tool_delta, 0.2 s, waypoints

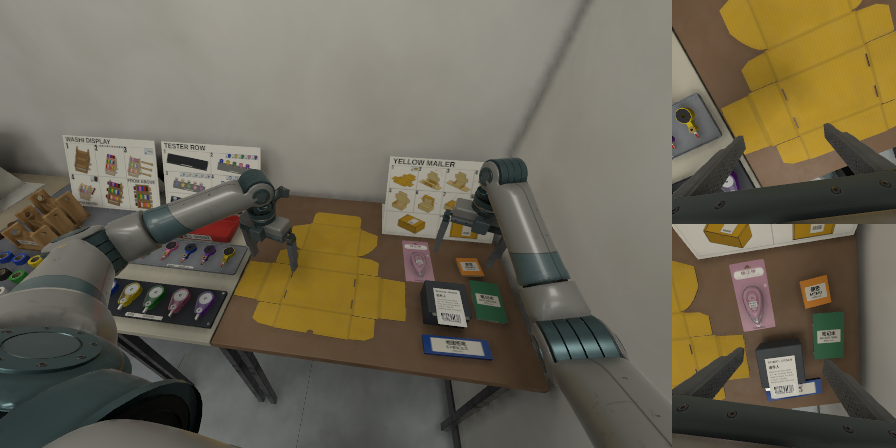R 351 581 484, 0 100 0, 92 0 -40, 128. L -187 633 511, 0 100 0, 91 0 -40, 128. Base. Head 24 44. Camera 781, 0 69 72, 100 0 0

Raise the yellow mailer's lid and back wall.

R500499500500500500500 L500499500500500500500 B517552544
